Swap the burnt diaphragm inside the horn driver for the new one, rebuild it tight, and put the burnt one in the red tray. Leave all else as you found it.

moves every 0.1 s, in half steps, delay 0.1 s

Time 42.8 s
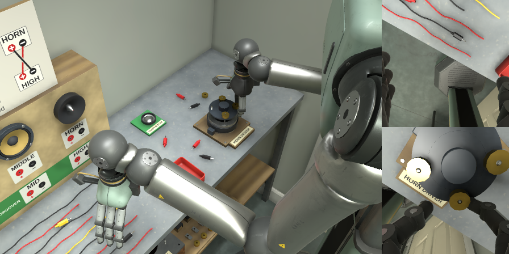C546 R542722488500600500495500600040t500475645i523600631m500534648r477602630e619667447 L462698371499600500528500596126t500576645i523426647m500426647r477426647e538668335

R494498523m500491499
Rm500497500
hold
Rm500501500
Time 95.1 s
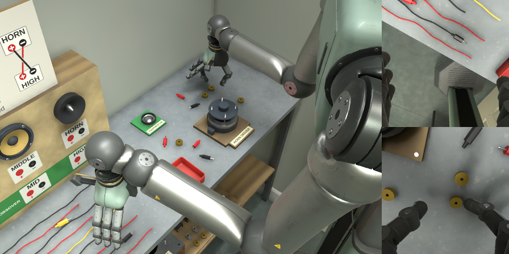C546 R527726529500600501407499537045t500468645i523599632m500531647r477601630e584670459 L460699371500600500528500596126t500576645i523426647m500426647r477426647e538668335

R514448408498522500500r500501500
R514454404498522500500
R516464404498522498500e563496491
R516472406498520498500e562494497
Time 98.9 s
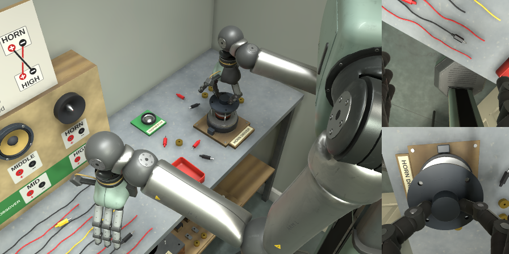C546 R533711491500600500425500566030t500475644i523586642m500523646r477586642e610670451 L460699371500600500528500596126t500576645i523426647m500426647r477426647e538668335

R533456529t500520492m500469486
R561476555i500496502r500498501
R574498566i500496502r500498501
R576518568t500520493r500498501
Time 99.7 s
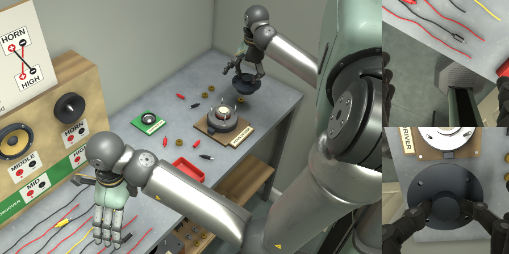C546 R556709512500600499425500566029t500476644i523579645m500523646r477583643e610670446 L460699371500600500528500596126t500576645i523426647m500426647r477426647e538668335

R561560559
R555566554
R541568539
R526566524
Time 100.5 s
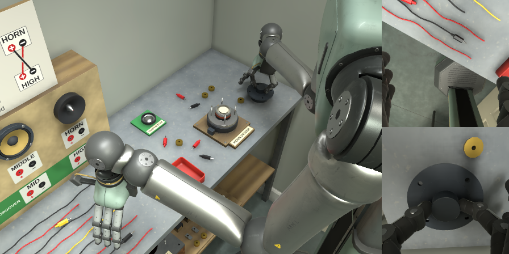C546 R573735529500600499425501566029t500476644i523579645m500523646r477582644e594672444 L460699371500600500528500596126t500576645i523426647m500426647r477426647e538668335

R500502498500498500500t500505499m500492498
R500498498t500499500m500501500r500501500
R500498498500498500500r500501500
Rt500499500
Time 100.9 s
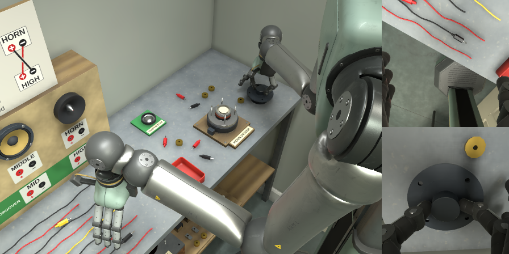C546 R573736529500600499425500566032t500474645i523579645m500524647r477582644e593672444 L460699371500600500528500596126t500576645i523426647m500426647r477426647e538668335

Rm500501500
Rt500497500m500502500
Rt500493500i500508496m500507500r500507496
Rt500497500i500514492m500501500r500511493
R495486492t500496500i500517490m500503500r500514490
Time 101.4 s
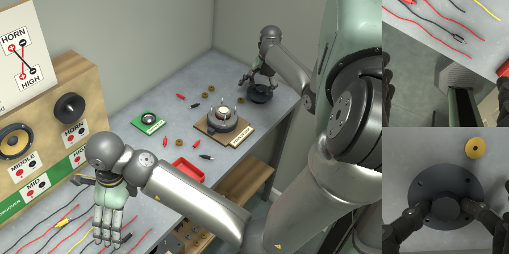C546 R573737529500600499424500565037t500472645i523580645m500527647r477583643e593672444 L460699371500600500528500596126t500576645i523426647m500426647r477426647e538668335

R484468481t500495500i500515490m500504500r500513490
R467454465t500492500i500510492m500508500r500510492
R452446450t500489500i500506495m500511500r500507494
R441442439t500490500i500504496m500510500r500505497
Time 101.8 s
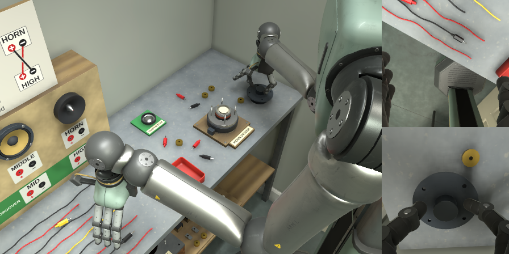C546 R569731525500600500424500566047t500466645i523598634m500532647r477598633e597671442 L460699371500600500528500596126t500576645i523426647m500426647r477426647e538668335

R436442435i500504496e555492515
R432444433r500502499e551492528
R432448431500502500500e535494531
R430454430e521496534
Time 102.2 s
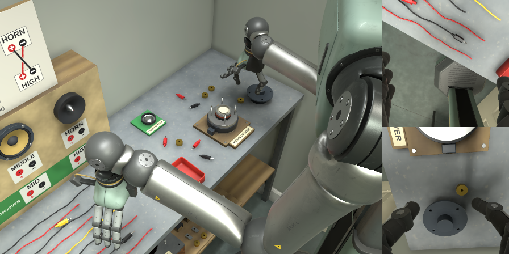C546 R553717510500600500425500566066t500457645i523597634m500541647r477603629e611669446 L460699371500600500528500596126t500576645i523426647m500426647r477426647e538668335

R428460428
R430482434
R439510441i500504497
R456532460
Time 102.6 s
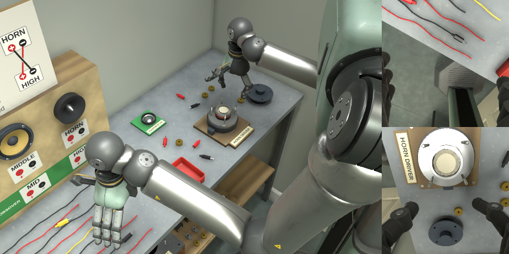C546 R539711496501600500425500566067t500457645i523597634m500541647r477603629e613669452 L460699371500600500528500596126t500576645i523426647m500426647r477426647e538669335

R482546481
R498536494i500504496
R504516500i500504497
hold
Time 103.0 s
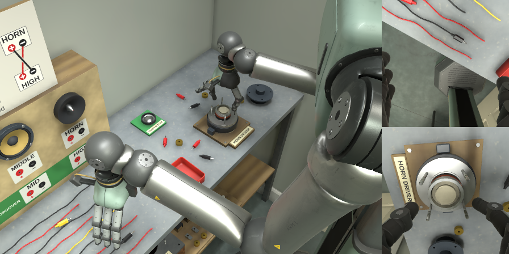C546 R533719491500600500425500566067t500457645i523600632m500541647r477603629e610670449 L460699371500600500528500596126t500576645i523426647m500426647r477426647e538669335

R502498500
hold
R500510500
R502526500
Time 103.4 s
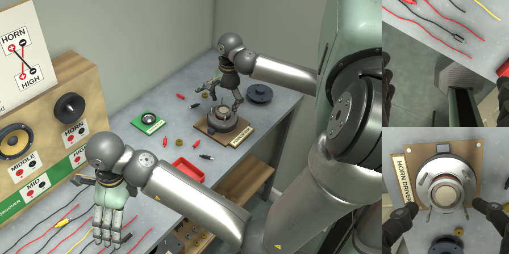C546 R533719491500600500425500566067t500457645i523602629m500541647r477603629e609670448 L460699371500600500528500596126t500576645i523426647m500426647r477426647e538669335

R502536500
R500540500
R500536500
R502526500
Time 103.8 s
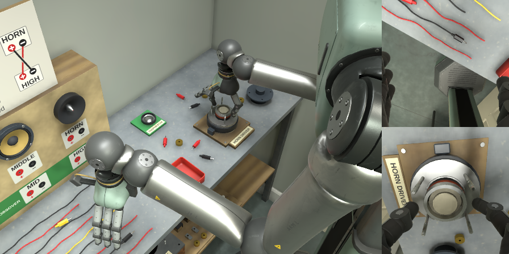C546 R533727491500600500425500566067t500457645i523603629m500541647r477603629e607670444 L460699371500600500528500596126t500576645i523426647m500426647r477426647e538669335

R502514500
R502506498
hold
Rt500501500m500499500
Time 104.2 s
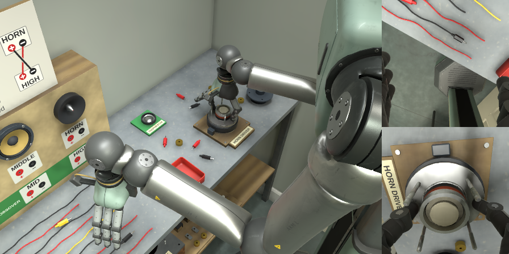C546 R533731491500600500425500566067t500457645i523603629m500542647r477603629e606671442 L460699371500600500528500596126t500576645i523426647m500426647r477426647e538669335

Rt500504500m500496500
Rt500508500m500492500
Rt500505500m500495500
Rt500505500m500495500
Rt500505500m500495500
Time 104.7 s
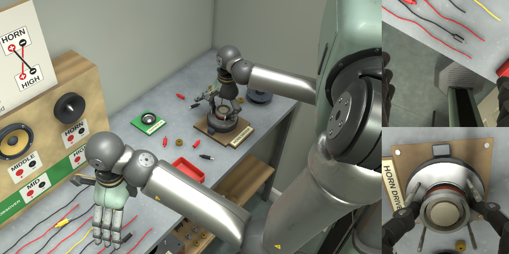C546 R533731491500600500425500566057t500462645i523603629m500537647r477603629e606670442 L460699371500600500528500596126t500576645i523426647m500426647r477426647e538669335

Rt500501500m500498500
Rt500504500i500497503m500493499r500498501
Rt500506499i500494505m500490498r500494505
Rr500494505
Rt500508499i500494505m500490499r500494505
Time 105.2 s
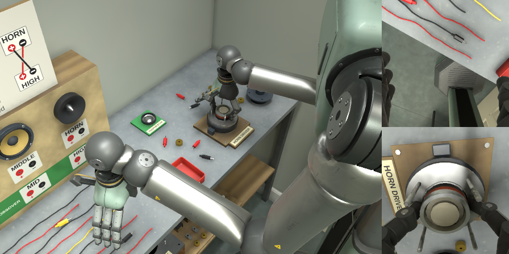C546 R533731491500600500425500566052t500464645i523599632m500534646r477599632e606670442 L460699371500600500528500596126t500576645i523426647m500426647r477426647e538669335

Ri500494505r500494505
Ri500494505r500494505
R502498500i500493505m500490498r500493505
R502484500
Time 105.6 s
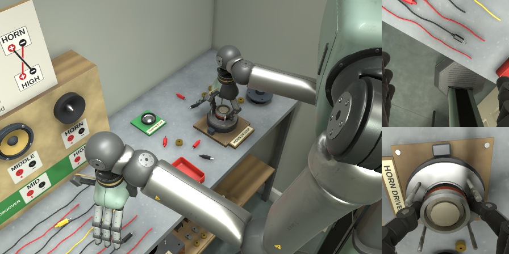C546 R533731491500600500425500566051t500465645i523593637m500534647r477593637e606670442 L460699371500600500528500596126t500576645i523426647m500426647r477426647e538669335

R502466500
R502454498i500497502
R502448498
R502448498
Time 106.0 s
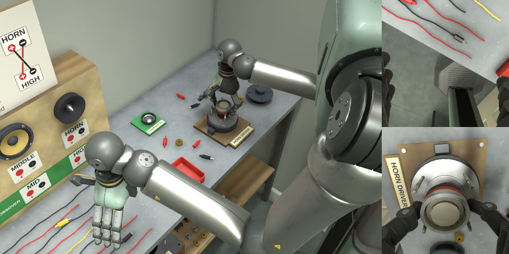C546 R533724491500600500425500566051t500465645i523588640m500534647r477585642e608670445 L460699371500600500528500596126t500576645i523426647m500426647r477426647e538669335

R502448500
R488444503500504500500
R471436509500510500500
R445458517500512500500e446502555
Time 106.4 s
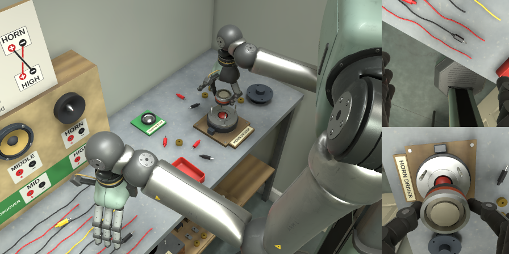C546 R531712492500600500427500568051t500465645i523587641m500534647r477585643e610670452 L460699371500600500528500596126t500576645i523426647m500426647r477426647e538669335

R422492527500514500500e421502543
R412522530498516500500e410502524
R416538527498516500500
R422548523500516500500
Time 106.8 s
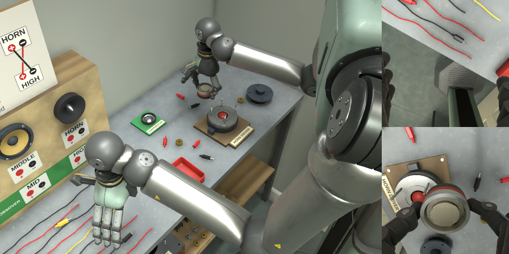C546 R514712497500600499435501576051t500465645i523587641m500534647r477585643e594670461 L460699371500600500528500596126t500576645i523426647m500426647r477426647e538668335

R424554523502516502500
R430560522502516502500
R434566522502516502500
R447570517500514502500
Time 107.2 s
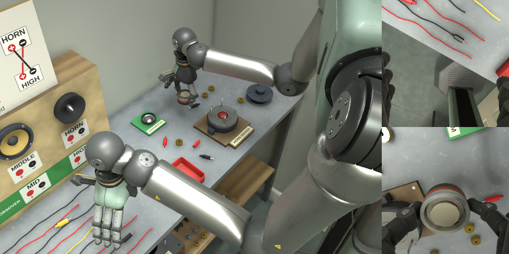C546 R497725503501600499444501583051t500465645i523587641m500534647r477585643e576669461 L460699371500600500528500596126t500576645i523426647m500426647r477426647e538668335

R465568511500514502500
R482558506502512502500
R496544500
R502528498
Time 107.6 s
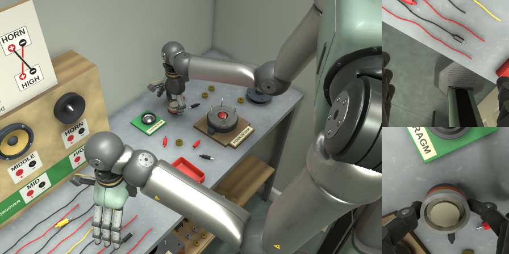C546 R490739505501600499452501588051t500465645i523587641m500534647r477585643e562665458 L460699371500600500528500596126t500576645i523426647m500426647r477426647e538668335

hold
hold
hold
hold
R502502498
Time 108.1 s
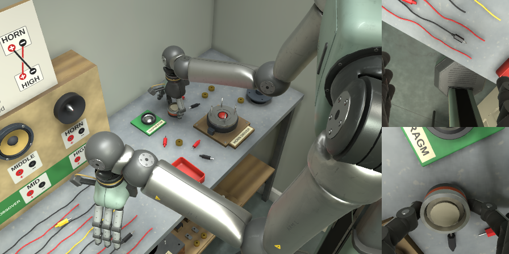C546 R490741505500600500452500588051t500465645i523587641m500534647r477585643e561665456 L460699371500600500528500596126t500576645i523426647m500426647r477426647e538668335

R502506500500500502500
R502508500
R502508498
R502508498
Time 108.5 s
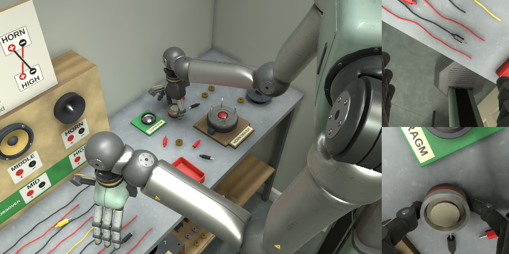C546 R490743505499600500452500588051t500465645i523587641m500534647r477585643e561665456 L460699371500600500528500596126t500576645i523426647m500426647r477426647e538668335

R502508500
R502498498
R502496498
R502498500
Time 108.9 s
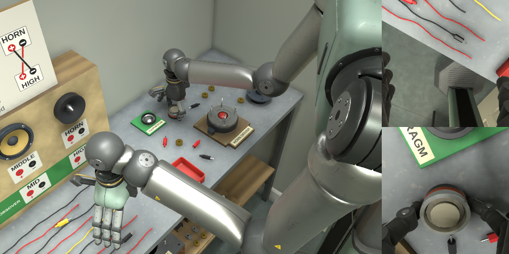C546 R490744505499600500452500588051t500465645i523587641m500534646r477585643e560665456 L460699370500600500528500596126t500576645i523426647m500426647r477426647e538668335

hold
hold
hold
R502496500502498500500t500506499m500491499
Rt500503500m500496500r500502499
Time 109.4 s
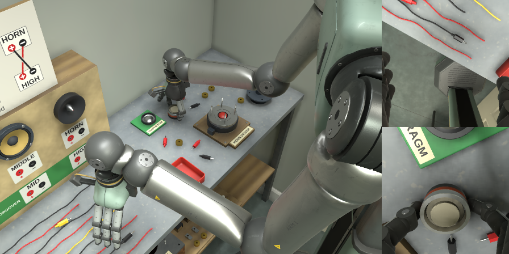C546 R490744505499600500452500588051t500465645i523587641m500534646r477585642e560665456 L460699371500600500528500596126t500576645i523426647m500426647r477426647e538668335

R502496498500498498500t500499500m500501500r500501500
R502498498
Rt500499500
Rt500499500m500500499
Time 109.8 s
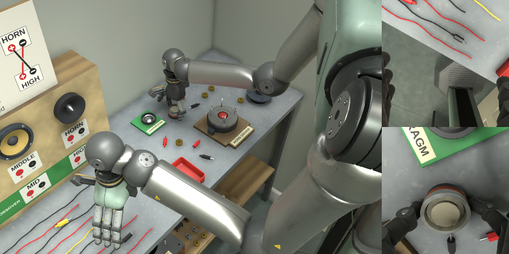C546 R490744505501600500451500587054t500463645i523587641m500535647r477585643e560665456 L460699371500600500528500596126t500576645i523426647m500426647r477426647e538668335

Rt500498500i500502499m500502500r500503498
R500486498500498502500t500494500i500504497m500506500r500506496
R494468495500494500500t500493500i500508495m500507500r500510493
R475456486500486500500i500509493m500505500r500514490
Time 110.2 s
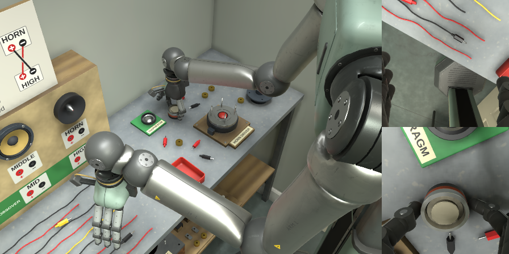C546 R489741504500600500449500586062t500459645i523589640m500540646r477587641e561665457 L460699371500600500528500596126t500576645i523426647m500426647r477426647e538668335

R446456474500478500500t500497500
R425462466500474500500r500508494
R419470463500472500500r500504496
R427482466500474500500r500504496
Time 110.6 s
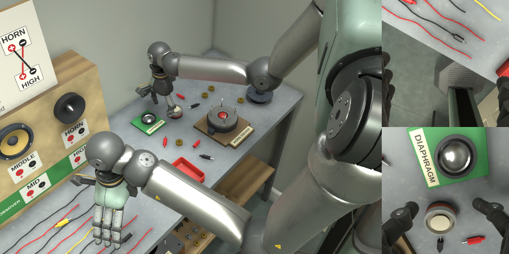C546 R474733498500600500434500575067t500457645i523594636m500542646r477598634e552661459 L460699371500600500528500596126t500576645i523426647m500426647r477426647e538668335

R446496474500478500500
R469502485500484500500r500503498
R489500493500492502500
hold
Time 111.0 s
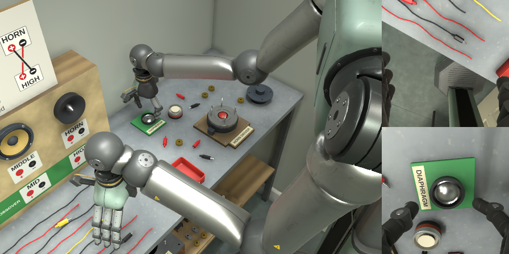C546 R465733494501600501425500566067t500457645i523594636m500542646r477597634e546657459 L460699371500600500528500596126t500576645i523426647m500426647r477426647e538668335

Rr500504496
hold
R502510502r500503497
R501530506498500500500
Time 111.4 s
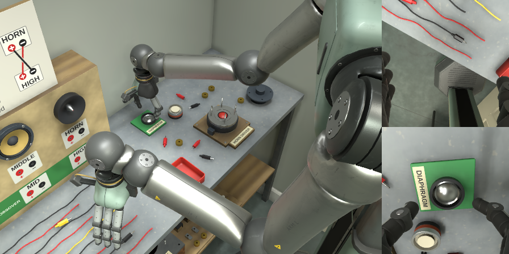C546 R466733494500600501425499566067t500457645i523594636m500542646r477601630e546657459 L460699371500600500528500596126t500576645i523426647m500426647r477426647e538668335

R500538504
R502536500
R502522500
R504508500
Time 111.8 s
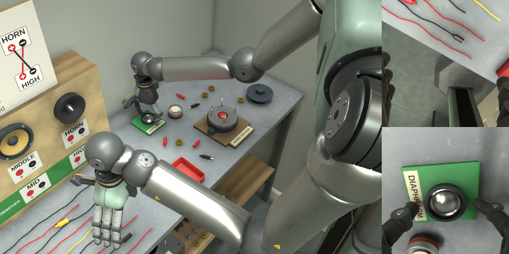C546 R465741495500600500425500566067t500457645i523594636m500542646r477602629e543655459 L460699371500600500528500596126t500576645i523426647m500426647r477426647e538668335

hold
hold
Rt500503500i500508493m500496500
Rt500507500m500493500
Rt500510500i500508493m500495500
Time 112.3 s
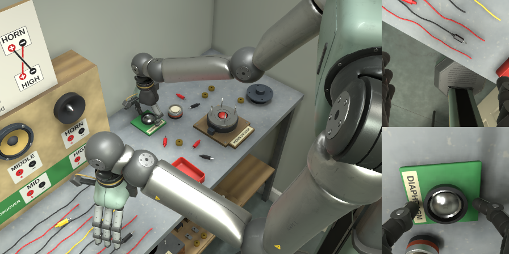C546 R466742495500600500425500566067t500457645i523595636m500541646r477602629e543655459 L460699371500600500528500596126t500576645i523426647m500426647r477426647e538668335

Rt500505500m500495500
Rt500505500m500495500
Rt500501500m500499500
Rt500504499i500502498m500495499r500499501
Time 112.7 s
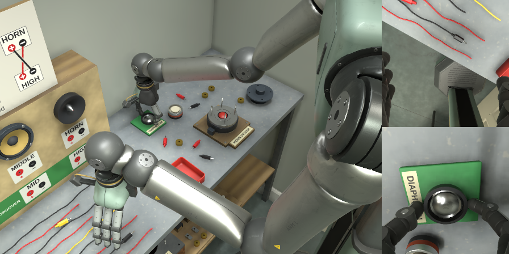C546 R466742495500600500425500566052t500465645i523599632m500535646r477602630e543655459 L460699371500600500528500596126t500576645i523426647m500426647r477426647e538668335

Rt500507498i500499501m500490498r500495504
Ri500495504r500494505
Rt500507499i500493505m500490499r500494505
Ri500493505r500494505
Ri500493505r500493505
Ri500493504m500490498r500493505
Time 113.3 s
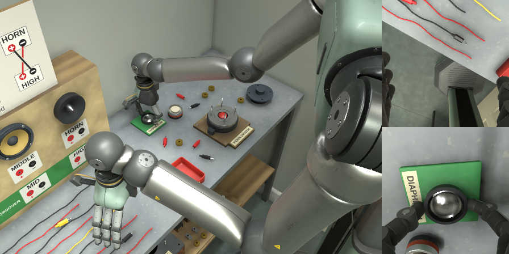C546 R466742495500600500425500566050t500466645i523593637m500534646r477596635e543655459 L460699371500600500528500596126t500576645i523426647m500426647r477426647e538668335

R508488499i500494504r500493504
R516472499r500493504
R536456497t500507499i500495502r500493504
R556446495i500497501r500493504
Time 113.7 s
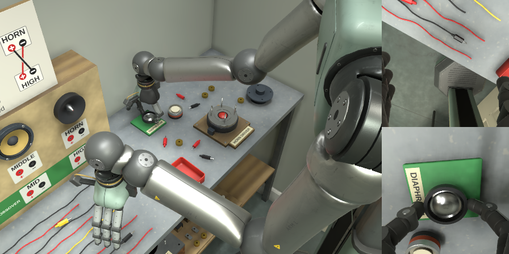C546 R467739495500600500425500566050t500466645i523586641m500534646r477587640e545657458 L460699371500600500528500596126t500576645i523426647m500426647r477426647e538668335

R572440494i500498501r500493504
R580440493i500496502r500494503
R586442493
R586444493
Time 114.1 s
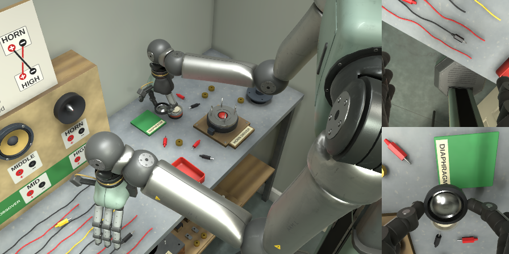C546 R481727494499600500425499566050t500466645i523583643m500534646r477580644e563665458 L460699370500600500528500596126t500576645i523426647m500426647r477426647e538668335

R586446493
R588448495
R590452494
R592458494
